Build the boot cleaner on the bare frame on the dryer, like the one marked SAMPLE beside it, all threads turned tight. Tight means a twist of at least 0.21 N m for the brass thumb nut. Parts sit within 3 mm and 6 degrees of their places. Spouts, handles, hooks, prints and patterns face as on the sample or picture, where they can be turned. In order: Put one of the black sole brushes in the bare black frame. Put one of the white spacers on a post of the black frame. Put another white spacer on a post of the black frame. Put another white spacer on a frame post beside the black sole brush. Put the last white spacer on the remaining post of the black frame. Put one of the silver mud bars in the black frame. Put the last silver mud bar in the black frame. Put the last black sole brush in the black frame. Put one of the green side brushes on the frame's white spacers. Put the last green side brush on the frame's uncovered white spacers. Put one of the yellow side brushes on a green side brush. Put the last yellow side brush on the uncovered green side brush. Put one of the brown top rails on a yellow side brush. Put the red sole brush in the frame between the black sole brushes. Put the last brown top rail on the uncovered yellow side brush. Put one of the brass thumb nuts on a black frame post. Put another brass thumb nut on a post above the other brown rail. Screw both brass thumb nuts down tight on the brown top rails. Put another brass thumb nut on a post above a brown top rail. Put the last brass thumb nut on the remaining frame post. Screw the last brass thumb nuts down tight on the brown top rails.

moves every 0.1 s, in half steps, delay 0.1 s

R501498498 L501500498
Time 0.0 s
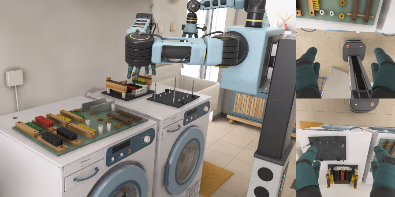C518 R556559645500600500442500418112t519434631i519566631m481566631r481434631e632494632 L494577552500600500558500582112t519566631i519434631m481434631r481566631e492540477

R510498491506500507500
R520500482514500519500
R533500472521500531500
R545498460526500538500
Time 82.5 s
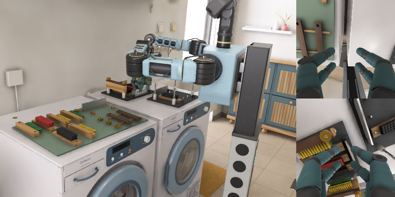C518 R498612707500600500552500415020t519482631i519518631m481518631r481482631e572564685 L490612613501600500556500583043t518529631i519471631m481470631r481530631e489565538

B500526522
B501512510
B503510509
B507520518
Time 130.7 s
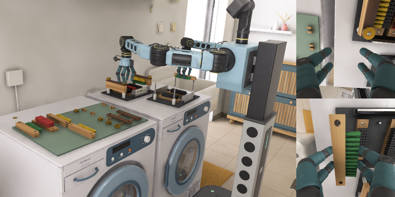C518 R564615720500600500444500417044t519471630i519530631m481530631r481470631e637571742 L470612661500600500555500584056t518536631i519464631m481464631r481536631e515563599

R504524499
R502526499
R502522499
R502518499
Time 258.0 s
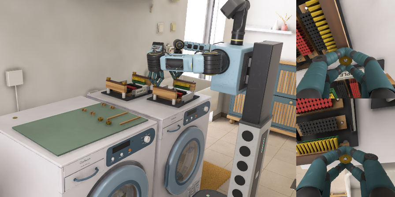C518 R552620732500600499452501588000t519497630i519503631m481503631r481496630e629571731 L516620679500600499406500465000t519502629i519496630m481497629r481504629e512571603

R501496496502646499500 L501496496502646499500
R501498496502646499500 L501496496502646499500
R501498496502646499500 L501496496500646500500
R501496496500648500500 L501496498501648502500
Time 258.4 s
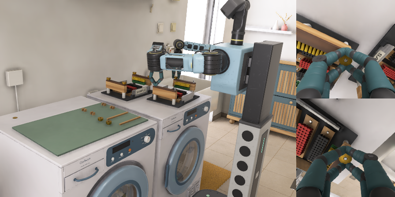C518 R552620732500600499520501598000t519497630i519503631m481503631r481496630e629572731 L516620679500600500406500535000t519502629i519496630m481497629r481504629e512570603

R501496496500648500500e496498499 L501496498501648502500
R501496496500648500500 L501496498500648500500
R501496496502646499500 L501496496500646500500
R501496496502646499500 L501496496500646500500
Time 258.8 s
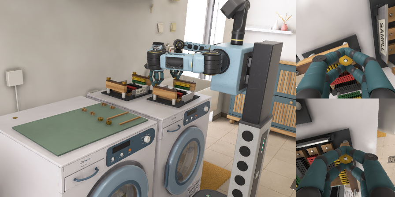C518 R552620732500600499585501552000t519498630i519503631m481503631r481496630e629572731 L516621679500600500461500592000t519502629i519496630m481497629r481504629e512569603

R501496496502646499500 L501496496502646499500
R501496496500646500500 L501496498502646499500
R501496496500646500500 L501496498500646500500
R501496498500646500500 L501496498500646500500
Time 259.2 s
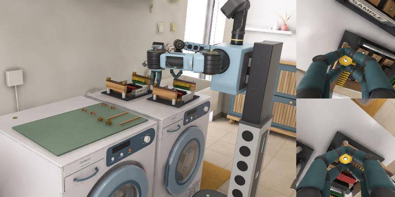C518 R552620732500600500593500464000t519497630i519503631m481503631r481496630e629573730 L516621679500600500549500587000t519502629i519496630m481497629r481504629e512569602

R501496498500648500500 L501496498500648500500
R501496498502648499500 L501496496500648500500
R501496498500648500500 L501496496500648500500
R501496498500646500500 L501496496500646500500
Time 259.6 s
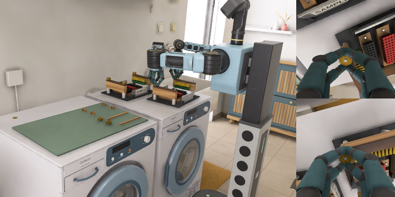C518 R552620732500600500538500407000t519497630i519503631m481503631r481496630e629574730 L516621679500600500597500523000t519502629i519496630m481497629r481504629e512568603

R501496498500646500500 L501496498500646500500
R501496498502646499500 L501496498500646500500
R501496498502646499500 L501496498500646500500
R501496498500646500500e491502498 L501496496499646498500
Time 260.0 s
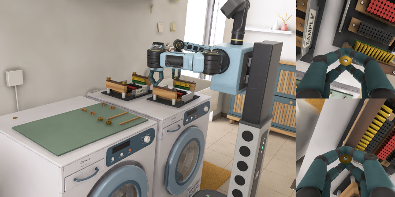C518 R552620732500600501459501409000t519497630i519503631m481503631r481496630e628576730 L516621679500600500584500446000t519502629i519496630m481497629r481504629e512567603

R501496498500648500500 L501496496499648498500
R501496498500634500500t499506497i500489494m500489494r500510495 L501496496500634500500t499496498i500510495m500508496
R501496498500594500500t499500499i500496497m500495497r500504497 L501496496500594500500t499501499i500504497m500502498r500497498
R501496498500538500500t499493501i500505500m500506500r500495500 L501496496500538500500t499508501i500495500m500494501r500505501
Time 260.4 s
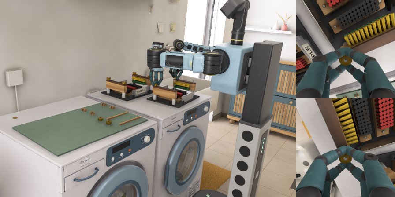C518 R552620732501600500411501455000t519497630i519503631m481503631r481496630e628576730 L516621679500600500531500405000t519502629i519496630m481497629r481504629e511567602

R501496498500466500500t499489502i500511501m500511501r500490501 L501496496500466500500t499512502i500490501m500489502r500510502
R501496498500408500500t499489501i500512501m500511500r500489501 L501496498500408500500t499512502i500490501m500489502r500510502
R501498496500372500500t500491501i500511501m500510500r500490501 L501498498500372500500t500508501i500491501m500490501r500509501
R501500498500358500500t500497500i500505500m500504500r500496500 L501500498500358500500t500502500i500495500m500496500r500504500
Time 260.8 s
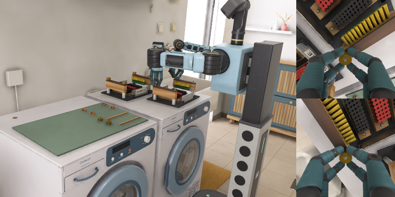C518 R552620732501600500420500440011t518486631i519513631m481513631r481487631e628576730 L516620679500600500547500412011t518514631i519487631m481487631r481513631e512567603

R501500498500354500500i500501500m500501500 L499500498500354500500i500499500m500499500r500501500
R501498498500354500500t500502500i500499500m500499500r500501500 L501498498500354500500i500501500m500501500r500499500
R501496498500354500500i500498500 L501498498501354502500
R501496498500354500500t500501500 L501498498501354502500m500501500
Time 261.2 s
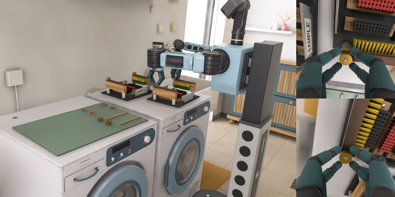C518 R552620732500600500487500401015t518485631i519516631m481515631r481485631e628575730 L516620679501600500596499472014t519515631i519485631m481484631r481515631e512568603

R501498498500354500500 L501498498501354502500
R501500498500354500500 L501498498502354499500
R501500498500354500500 L501500496502354499500
R501498498501354502500 L501500496500354500500
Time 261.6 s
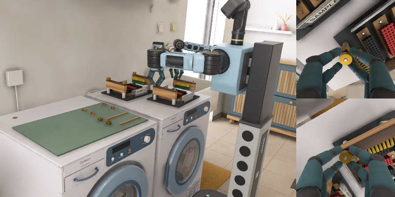C518 R552620732500600500563500423013t518486631i519514631m481515631r481485631e628574730 L516620679500600500586500551014t519515631i519485631m481485631r481515631e511568602

R501498496501354502500 L501500496500354500500
R501498496500354500500 L501498498500354500500
R501498498500352500500 L501498498500352500500
R501498498500352500500 L501498498500352500500
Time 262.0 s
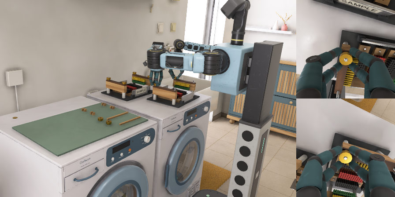C518 R552620732500600500600500493013t518486631i519514631m481515631r481485631e629573730 L516620679500600500522500597014t519515631i519485631m481485631r481515631e512569602

R501498498500354500500 L501498498500352500500
R501498498500354500500 L501498498500354500500
R501498498500354500500e498488501 L501498498500354500500
R499498498500354500500 L501500498500354500500
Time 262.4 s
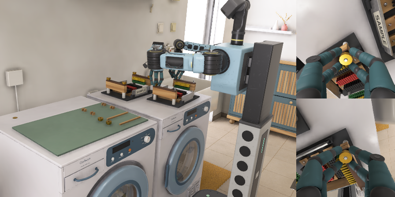C518 R552620732500600500574500568013t518486631i519514631m481515631r481485631e629572731 L516620679500600500444500583014t519515631i519485631m481485631r481515631e512569602

R499498498500354500500 L501500498500354500500
R499498498500354500500 L501500498500354500500
R501498498500354500500 L499500498500354500500
R501498498498354501500 L499498498500354500500
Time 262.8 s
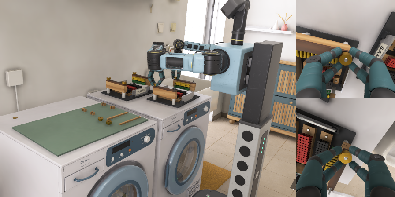C518 R552620732500600500501500600013t518486631i519514631m481515631r481485631e629571731 L516620679500600500401500516014t519515631i519485631m481485631r481515631e512570603

R501498498498354501500 L501498498500354500500
R501498498500352500500 L501498498500354500500e504512505
R501498498500352500500 L501498496500354500500
R501498498500366500500t500505500i500495500m500495500r500505500 L501500496500366500500t500495500i500505500m500505500r500495500
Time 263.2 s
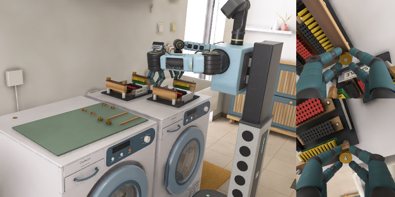C518 R552620732500600500428500569013t518486631i519514631m481515631r481485631e629571731 L516620679500600500420500440014t519515631i519485631m481485631r481515631e512572603

R501498498500408500500 L501498496500406500500
R501498498500450500500t500505500i500495500m500495500r500505500 L501500498t500495500i500505500m500505500r500495500
Rt500506500i500494500m500495500r500505500 L501498498500480500500t500495500i500505500m500505500r500495500
Rt500506500i500495500m500495500r500505500 Lt500495500i500505500m500505500r500495500
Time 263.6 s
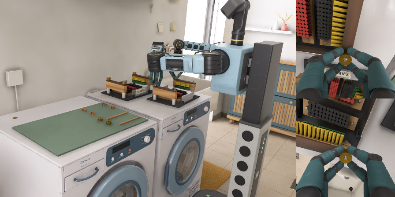C518 R552620732500600500403500526003t518491631i519510631m481510631r481490631e629571731 L516620679500600499460500409004t519510631i519490631m481490631r481510631e512572603

Ri500495500m500495500r500505500 Lt500495500i500505500m500505500r500494500
Rt500502498i500496498m500497498r500503498 Lt500499499i500503498m500503498r500497498
Rt500505496i500491495m500493496r500507496 Lt500496497i500507496m500508496r500493496
R501500498500502500500t500506496i500490494m500491495r500509495 L501500498500502500500t500493496i500512494m500513494r500489494
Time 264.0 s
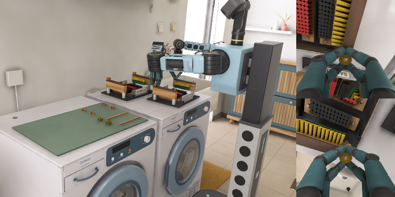C518 R552620732500600500403500525000t519494631i519507631m481507631r481493631e629571731 L516620679500600499461499408000t519507631i519493631m481492631r481507631e512572603

R501498496500532500500i500490495 L501498498500534500500i500510495m500512495
R501498496500576500500t500506498 L501498498502578499500t500495498i500507496m500508496r500492496
R501498496500616500500 L501498496502616499500i500508496m500508496
R501498498500636500500 L501498496500636500500t500495498i500508496m500508496r500492496
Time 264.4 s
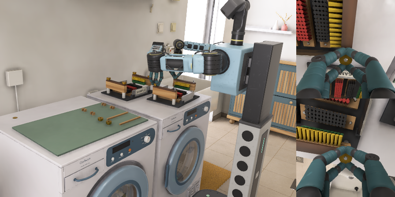C518 R552620732501600499416501554000t519496630i519504630m481505630r481496629e629571731 L516620679500600500434500425000t519505630i519495629m481496630r481504630e512572603

R501496498500644500500t500505498i500492496m500492497r500507497 L501496496500644500500i500509496m500509496r500491496
R501496498500646500500t499505497i500490495m500491496r500509496 L501496496500646500500t500495497i500510495m500509495r500490495
R501496498502646499500t499506497m500490495e496496499 L501496496500646500500m500509495
R501496496502646499500i500490495 L501496496500646500500t499495498i500510496
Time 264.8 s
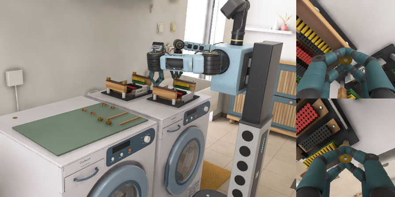C518 R552620732500600499480501598000t519497630i519503630m481504630r481496629e629572731 L516620679500600500400500495000t519503629i519496629m481497629r481504629e512571603

R501496496502646499500 L501496496500646500500
R501496496501648502500 L501496496500646500500
R501496496500648500500 L501496496502646499500
R501496496500646500500 L501496496502648499500
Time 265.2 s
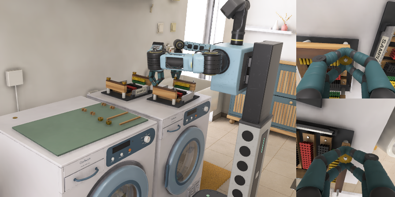C518 R552620732499600499558501582000t519497630i519503630m481504629r481496629e629572731 L516620679500600499428500569000t519503629i519496630m481497629r481504629e512570603

R501496496502646499500 L501496498502648499500
R501496496502646499500 L501496498500648500500
R501496496502646499500 L501496498500646500500
R501496496500646500500 L501496498500646500500
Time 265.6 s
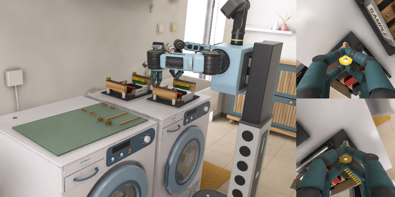C518 R552620732500600500600500504000t519497630i519503630m481504629r481497629e629573731 L516620679500600499511501599000t519503629i519496630m481497629r481504629e512569603

R501496496500648500500 L501496496502646499500
R501496496500648500500 L501496496502646499500
R501496496500648500500 L501496496502646499500
R501496496500646500500 L501496496500648500500m500508496r500490496
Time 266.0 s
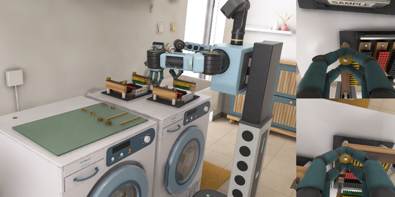C518 R552620732500600500578500438000t519497630i519503630m481504629r481497629e629574730 L516621679500600500573500568000t519502629i519496630m481497629r481504630e511568602

R501496498500646500500 L501496498500648500500t499498499i500506497m500505498r500493497
R501496498500646500500 L501496498500648500500i500507497m500505498
R501496498500648500500t499505498i500493497m500493497r500505497 L501496498500648500500
R501496498500648500500t500505498i500494497m500494497r500504498e491500498 L501498498500648500500i500511495m500505497r500489495
